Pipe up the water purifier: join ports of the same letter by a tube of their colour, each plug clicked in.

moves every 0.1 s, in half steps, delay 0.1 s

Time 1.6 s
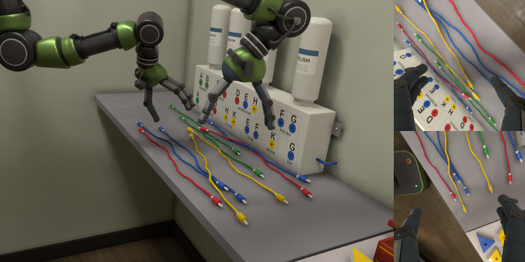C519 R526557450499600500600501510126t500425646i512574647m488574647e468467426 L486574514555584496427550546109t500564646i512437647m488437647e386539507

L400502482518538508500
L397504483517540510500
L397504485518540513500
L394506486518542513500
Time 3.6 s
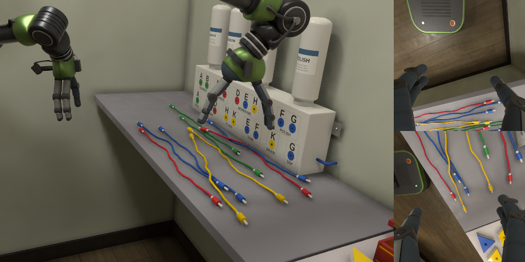C519 R526556450499600500600501510126t500425646i512574647m488574647e468467426 L418577508512599500499500600110t500564646i512437647m488437647e332531523

hold
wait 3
L497498497
L495498496
hold
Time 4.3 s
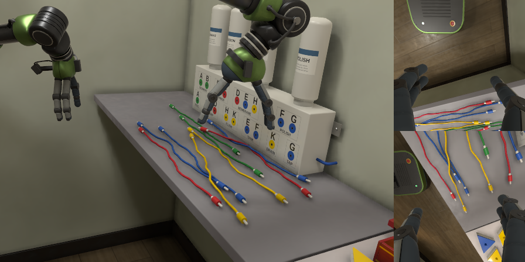C519 R526556450499600500600501510126t500425646i512574647m488574647e468467426 L418577508512599500499500600110t500564646i512437647m488437647e332531523

hold
hold
L498498499
R496490498e500492500 L498492499e501492498
R496476498e500480500 L498478499e501480498
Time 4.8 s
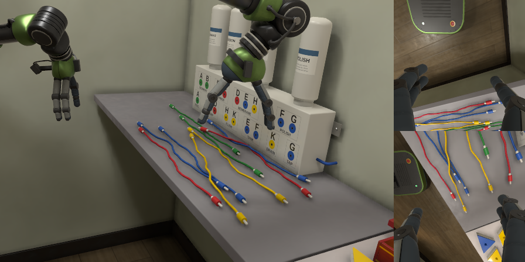C519 R526556450499600500600501510126t500425646i512574647m488574647e468467426 L418577508512599500499500600110t500564646i512437647m488437647e332531523

R496458498e500460500 L498462499e503464499
R495444497e502446501 L498446499e503454499
R495434497e502440501 L498436499e503448499
R495434497e500442500 L498434499e503446499
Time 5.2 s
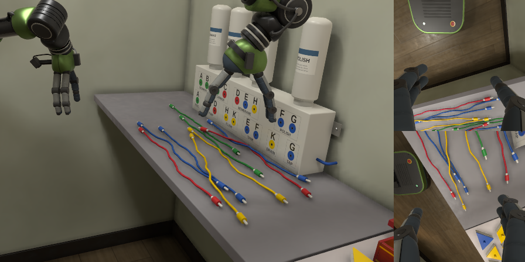C519 R526551450499600500600501510126t500425646i512574647m488574647e468461426 L418571508512599500499500600110t500564646i512437647m488437647e332526523

R495438497e500446500 L498438499e503446499
R495440497e498448499 L499440497e503444499
R495440497e498448499 L499440497e503444499
R496438498e498448499 L498440499e503444499
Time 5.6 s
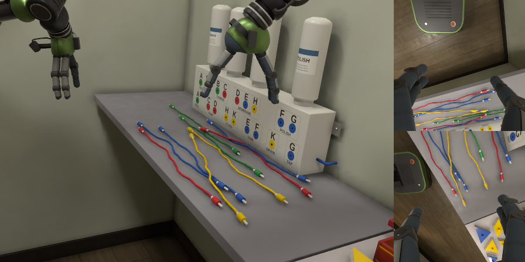C519 R526541450499600500600501510126t500425646i512574647m488574647e468451426 L418561508512599500499500600110t500564646i512437647m488437647e332517523

R496440498e498448499 L498442499e502444501
R496440498e498448499 L496442498e500444500
R495442497e498450499 L496444498e502444501
R495446497e498452499 L498448499e500444500
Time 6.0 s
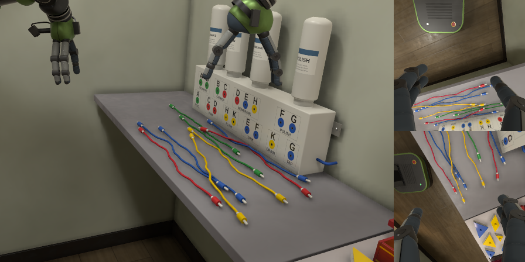C519 R526531450499600500600501510126t500425646i512574647m488574647e468441426 L418551508512599500499500600110t500564646i512437647m488437647e332507523

R495456497e496466498 L498458499e500446500
R495470497e496482498 L498472499e500462500
hold
hold
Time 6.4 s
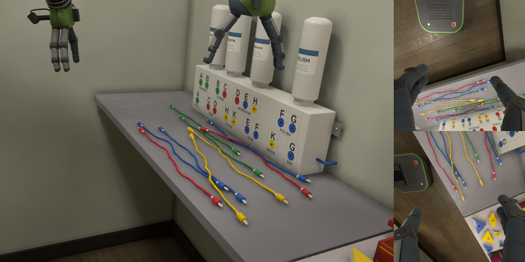C519 R526524450499600500600501510126t500425646i512574647m488574647e468434426 L418544508512599500499500600110t500564646i512437647m488437647e332498523

hold
hold
R496498498
R497502497501498498500
R500508496500494496500
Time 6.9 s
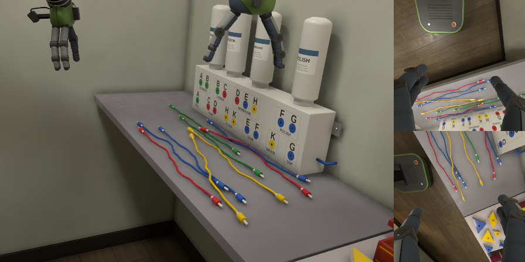C519 R526523450499600500600501510126t500425646i512574647m488574647e468433426 L418543508512599500499500600110t500564646i512437647m488437647e332497523

R503516495501490494500
R504526495500484491500
R507534494501480489500
R508542493499474488500e476566500
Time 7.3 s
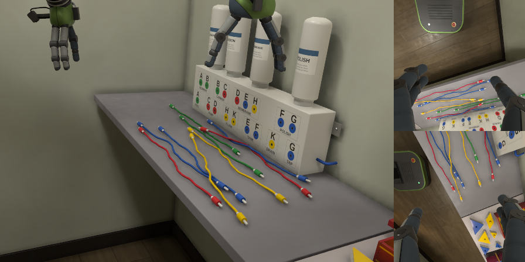C519 R527526449502600500599498515126t500425646i512574647m488574647e467436426 L418543508512599500499500600110t500564646i512437647m488437647e332497523

R507548490498470486500e472582498
R504556486496464485500e465590499
R502558486497460483500e460590497
R497562483495456482500
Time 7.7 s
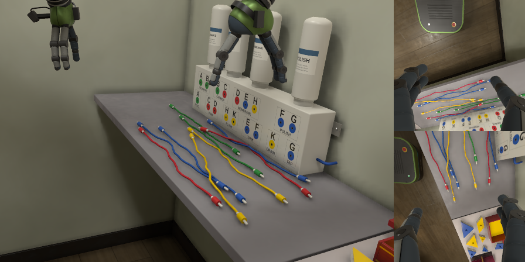C519 R529534448509600500595491531126t500425646i512574647m488574647e463448426 L418543508512599500499500600110t500564646i512437647m488437647e332497523

R492562479492452483500
R485562475490448484500
R477558469487444485500
R468554463484442486500
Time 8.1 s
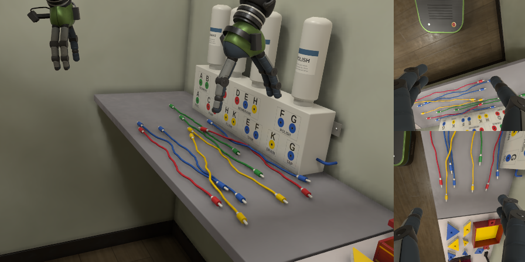C519 R529544445518598501582484555126t500425646i512574647m488574647e455464425 L418543508512599500499500600110t500564646i512437647m488437647e332497523

R456548458479440488500
R446540451476440489500
R436532444473440492500
R426520435469442495500
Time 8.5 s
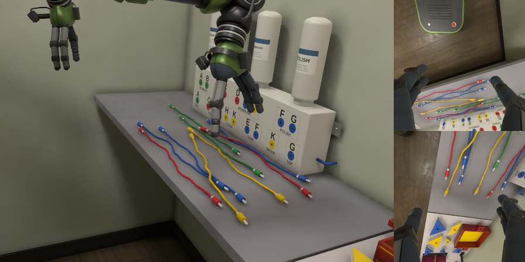C519 R523553439525597498557486581126t500425646i512574647m488574647e440482421 L418543508512599500499500600110t500564646i512437647m488437647e332497523

R414508429464444497500
R405498425462446500500
R392490424463452503500
R381484428468458507500
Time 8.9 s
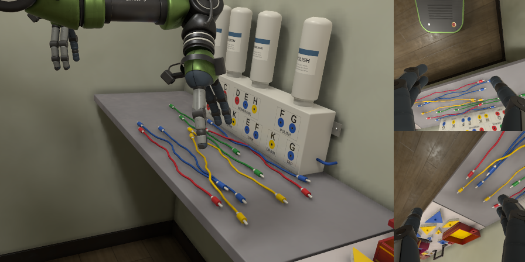C519 R510556427530595490527502596126t500425646i512574647m488574647e420496415 L418543508512599500499500600110t500564646i512437647m488437647e332497523

R370486438474466508500
R362488450482472509500
R356492460493478510500
R354494468501482512500
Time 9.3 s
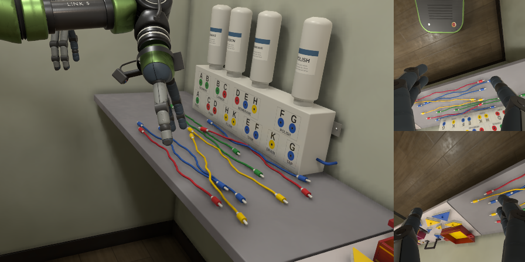C519 R493554417529594482507517598126t500425646i512574647m488574647e397505405 L418543508512599500499500600110t500564646i512437647m488437647e332497523

R354496477508486512500
R359494481510488511500
R364490484512488512500
R373484483514490513500
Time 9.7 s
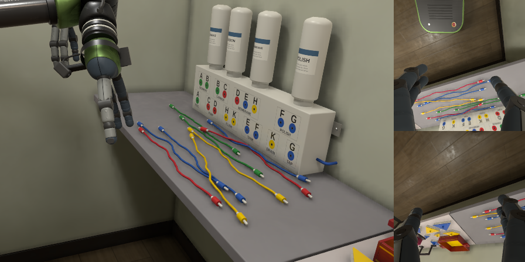C519 R466553411525596486495516599126t500425646i512574647m488574647e376507394 L418543508512599500499500600110t500564646i512437647m488437647e332497523

R381480485514490513500
R394476486512492512500
R405474487510492511500
R416474486508492510500
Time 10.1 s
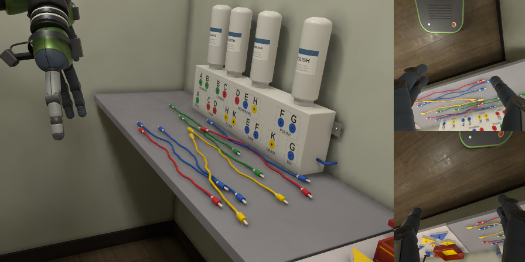C519 R448550409520598494488508599126t500425646i512574647m488574647e360504384 L417543508512599500499500600110t500564646i512437647m488437647e332497523

R429474487507492508500
R441478490506494507500
R453480492506496505500
R463484494505498504500
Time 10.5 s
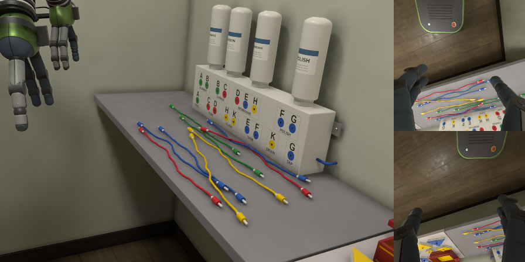C519 R433545407514599500483503599126t500425646i512574647m488574647e350500377 L417543508512599500499500600110t500564646i512437647m488437647e332497523

R476488495503498503500
hold
R494498499
hold
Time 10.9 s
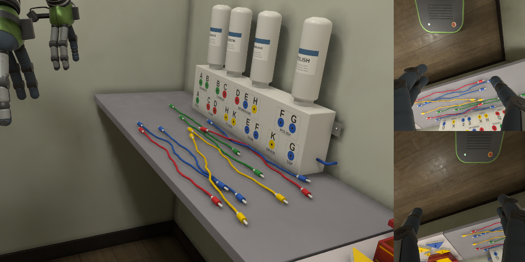C519 R428543406512599502482500598126t500425646i512574647m488574647e347498375 L417543508512599500499500600110t500564646i512437647m488437647e332497523

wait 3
Lt500502500i500497500m500497500
Lt500506500i500494500m500494500
Lt500509500i500491500m500491500
Lt500509500i500492500m500492500
hold
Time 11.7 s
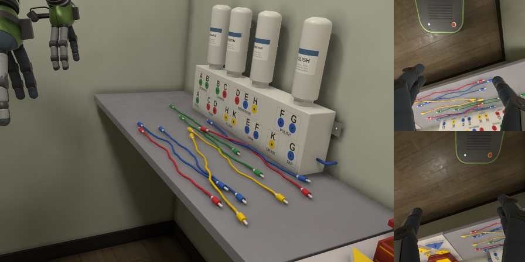C519 R428543406512599502482500598126t500425646i512574647m488574647e347498374 L417543508512599500499500600121t500570646i512431647m488431647e332497523

Li500498500m500498500
hold
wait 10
B501500501
B507502505
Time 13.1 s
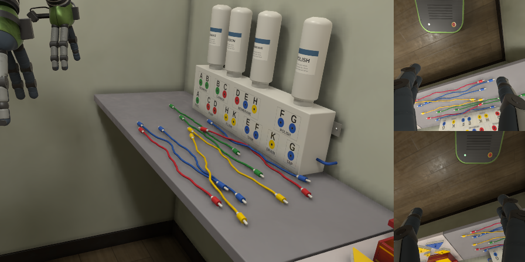C519 R428543406512599502482500598126t500425646i512574647m488574647e347498374 L417543508512599500499500600126t500575646i512426647m488426647e332497523

B517505513
B528508522
B537511529
B545514535
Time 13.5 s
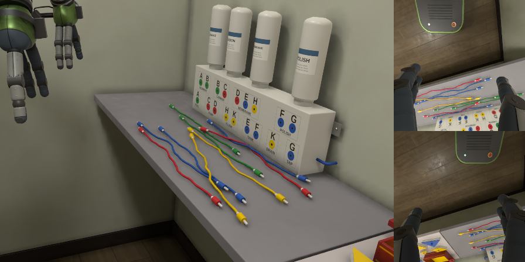C519 R434543410512599503478500598126t500425646i512574647m488574647e356498377 L420542512513599501495500600126t500575646i512426647m488426647e336497524

B552516541
B556518545
B559519547
B560519547
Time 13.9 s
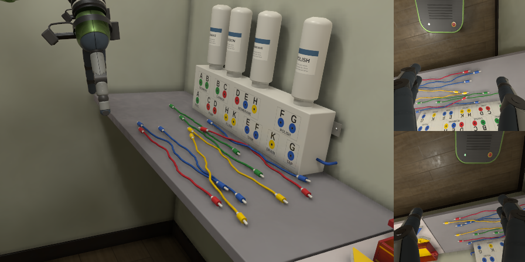C519 R461543430511599504467500594126t500425646i512574647m488574647e386498387 L435543529512599502483500599126t500575646i512426647m488426647e348497531

B559519547
B556519545
B552517542
B546514537
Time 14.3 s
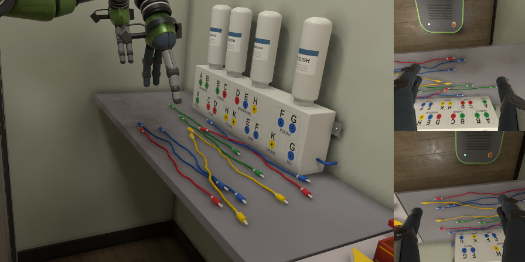C519 R488544458511599505453500588126t500425646i512574647m488574647e420498403 L448543552511599503469500595126t500575646i512426647m488426647e361497541

B539511531
B530509524
B520506516
B509503508
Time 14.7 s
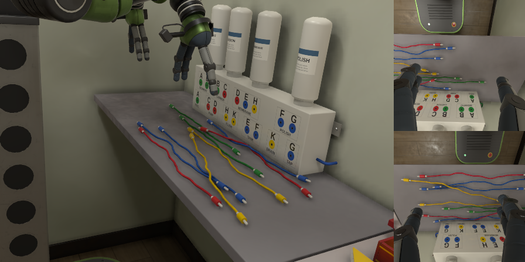C519 R503544478510599506445500584126t500425646i512574647m488574647e441497417 L454543568511599504460501592126t500575646i512426647m488426647e369497548

hold
hold
hold
hold
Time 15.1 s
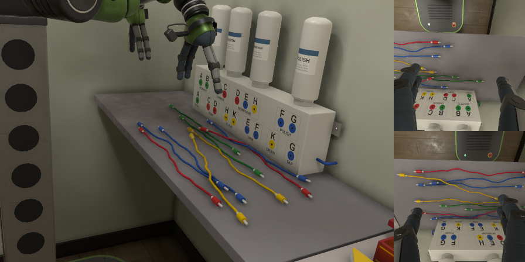C519 R504543480510599507444500583126t500425646i512574647m488574647e443497419 L454543569511599505459500591126t500575646i512426647m488426647e369497549

hold
hold
hold
hold
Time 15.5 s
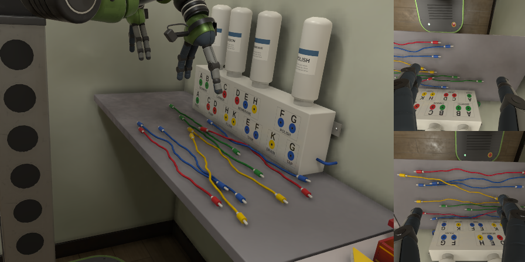C519 R505543481510599507444500583126t500425646i512574647m488574647e443498419 L454543570511599505459500591126t500575646i512426647m488426647e370497549

hold
R512514499504514502500t500506500i500494500m500494500 L510512502497488497500t500494500i500506500m500506500
R524528500509528504500t500512500i500488500m500488500 L523528506494474495500t500488500i500512500m500512500
R535538501511540505500 L533540511492464490500
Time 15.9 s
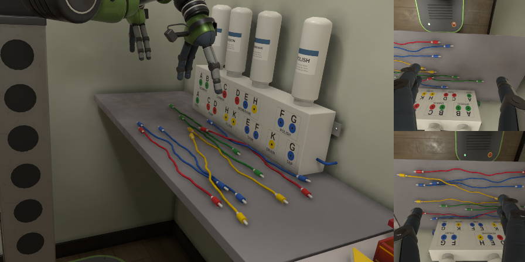C519 R505544481510599507445500584126t500426646i512573647m488573647e443498420 L455543570511599505457501590126t500574646i512427647m488427647e370497549

R539542501509546504500t500511499i500490499m500490499 L537544511494460489500t500490499i500510499m500510499
R539544502509546500500t500511500i500489500m500489500 L537544511495458487500t500490499i500510499m500510499
R539544502506546496500t500511500i500489500m500489500 L537544511498458486500t500489500i500511500m500511500
R537542502508546493500t500512500i500488500m500488500 L535542510495458487500t500488500i500512500m500512500
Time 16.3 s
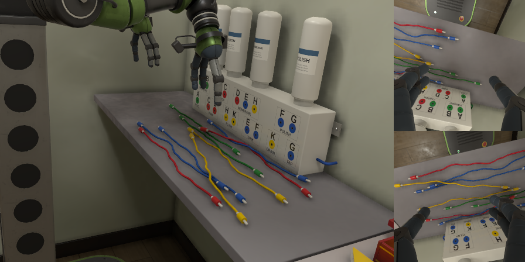C519 R511551481510599510467493594100t500441646i512558647m488558647e442500428 L460550571517599504439507579101t500560646i512442647m488442647e376500546

R537542502508546493500t500511498i500489498m500489498 L535542510495458487500t500488499i500513498m500513498
R535542501510546493500t500511494i500488494m500488494 L535542510492458488500t500488495i500512494m500512494
R537542502510546493500t500512488i500488488m500488488 L535542510492460488500t500488490i500513488m500513488
R537542502509546495500t500513486i500487486m500487486 L535542510493460490500t500487485i500512486m500512486
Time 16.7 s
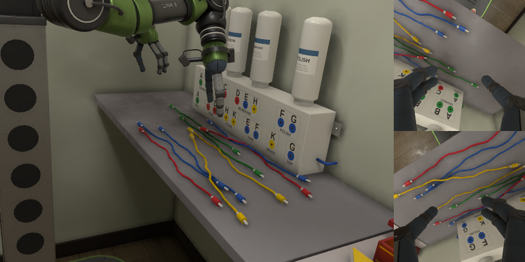C519 R517558482516598511493490599072t500455644i512543645m488543645e444502434 L467558573523597506423514562071t500546644i512457645m488457645e383502545

R537544502508546497500t500512489i500489489m500489489 L536544508495460491500t500488488i500511489m500511489
R538544500508546497500t500511494i500489494m500489494 L538544509496458494500t500489493i500510495m500510495
R539544502505548498500t500510498i500490498m500490498 L538544509496458494500t500490497i500510498m500510498
R539544502505548498500t500506500i500495500m500495500 L538544509495458496500t500494500i500505500m500505500
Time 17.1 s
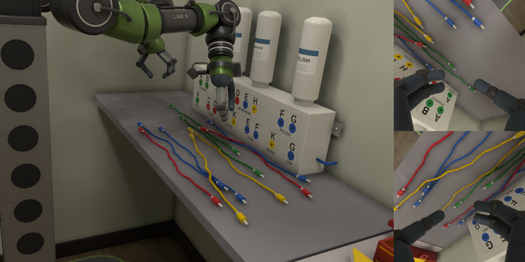C519 R524565482521597511519485597042t500470630i512529631m488529631e447504440 L473565575526596509411520542042t500531630i512471631m488471631e390504546

R539544502503548499500t500505500i500495500m500495500 L538544509495458497500t500495500i500505500m500505500
R539544502504546500500t500505498i500496499m500496499 L539544511492460498500t500495498i500504499m500504499
R537544502504546502500t500502500i500498500m500498500 L537544511492460498500t500498500i500502500m500502500
R537542502505544503500 L537544511492460498500t500494497i500504498m500504498
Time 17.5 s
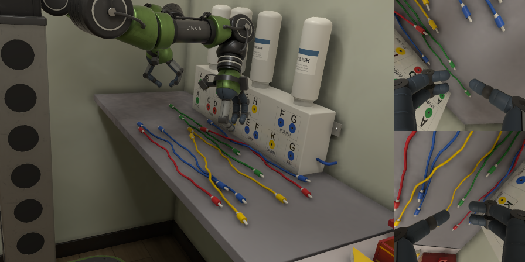C519 R531573482525597507544482588027t500477630i512522631m488522631e454506446 L480573577525596512404523518028t500523629i512478631m488478631e399506547

R538542500506544505500 L536544508494460499500t500500501i500500501m500500501
R539542501506544507500 L536542508496460500500i500499500m500499500
R539542502503544508500 L536542508497460503500
R537542502501544507500 L538542509497460507500i500499500m500499500
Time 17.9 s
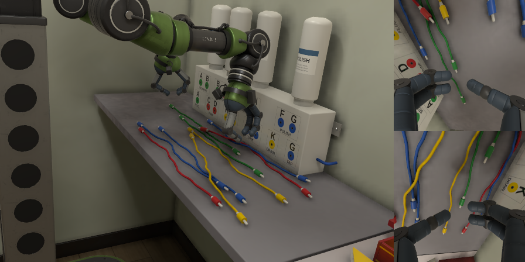C519 R537580483524597504566481573026t500478630i512521631m488521631e462507452 L486580579523596514403524495024t500521629i512480630m488480630e408507549

R536540503498544508500 L538542509498462510500t500501500
R534536503497542507500 L536536508496464514500
R530532503497536507500 L530530507496468514500
R522524499497528505500 L522522506497476512500
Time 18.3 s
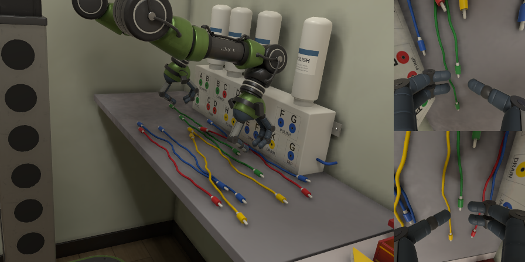C519 R544587483519598498583485554026t500478630i512521631m488521631e473506457 L492587580514598517405518473026t500522630i512479630m488479630e421506553

R513516500498518504500 L514516504498482508500
R507508499499510502500 L506508501497490505500
hold
hold
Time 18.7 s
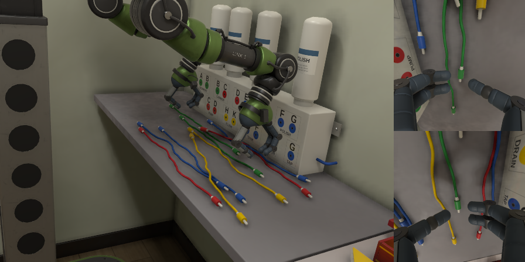C519 R547591483516599494589488543026t500478630i512521631m488521631e479505460 L496591581507598517409513461026t500522629i512479630m488479630e430505555

hold
hold
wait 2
L499500502
hold
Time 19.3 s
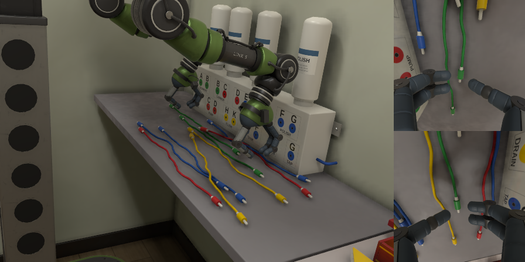C519 R547591483516599494590488543026t500478630i512521631m488521631e480505460 L496591581506599516409512461026t500522629i512479630m488479630e430505556

hold
hold
R498522499498498504500t500503500i500497500m500497500 L499524502498500504500t500497500i500503500m500503500
R500544500497496507500t500504498i500497499m500497499 L501546503497502505500t500496498i500503499m500503499
R500554500497496507500t500503500i500497500m500497500 L502556505497502507500t500497500i500503500m500503500
